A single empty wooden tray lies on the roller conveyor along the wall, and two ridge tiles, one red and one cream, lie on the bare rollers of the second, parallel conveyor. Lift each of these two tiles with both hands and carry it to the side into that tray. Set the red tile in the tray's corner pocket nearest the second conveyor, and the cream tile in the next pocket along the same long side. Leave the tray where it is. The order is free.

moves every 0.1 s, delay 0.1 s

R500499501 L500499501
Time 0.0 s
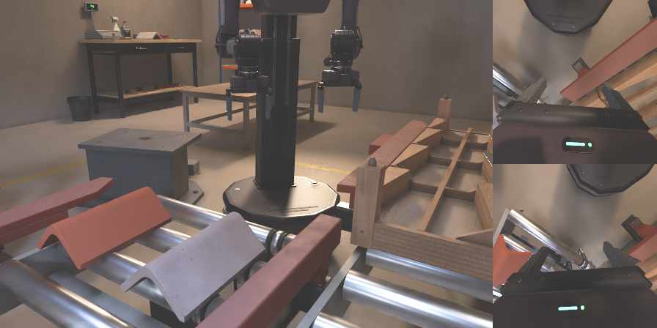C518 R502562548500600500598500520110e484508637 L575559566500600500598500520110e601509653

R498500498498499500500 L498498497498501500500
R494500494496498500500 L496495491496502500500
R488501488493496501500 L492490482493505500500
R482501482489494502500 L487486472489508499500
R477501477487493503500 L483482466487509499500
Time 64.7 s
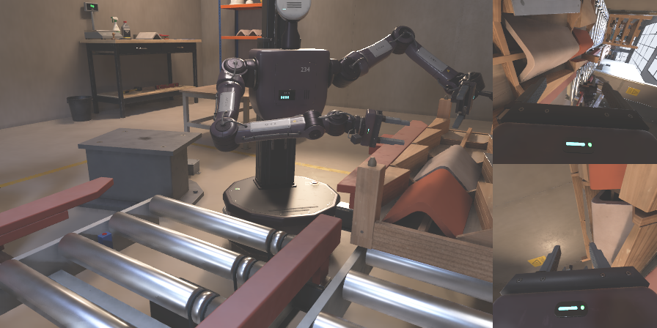C518 R626572545597510478495598520056e483578563 L686562588443540429479408465110e660503675

L499480504500498500500
L499490502
hold
hold
hold
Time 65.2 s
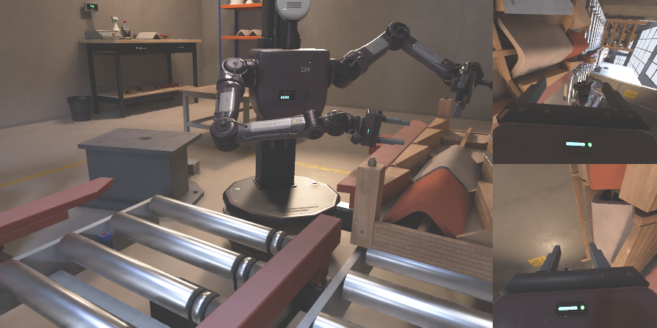C518 R626572545597510478494598520056e483578563 L686555589445540427481408465110e656499679

hold
hold
hold
hold
hold
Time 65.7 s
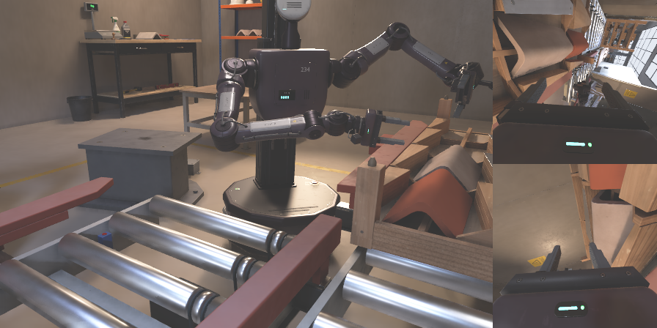C518 R626572545597510478494598520056e483578563 L686555589444540427481408465110e656499679

hold
hold
hold
hold
hold
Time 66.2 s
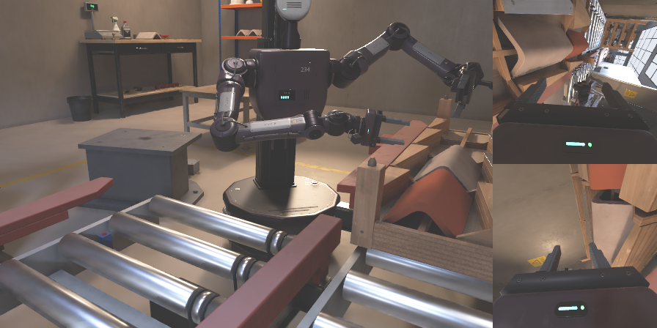C518 R626572545597510478494598520056e483578563 L686555589444540427481408465110e656499679

done
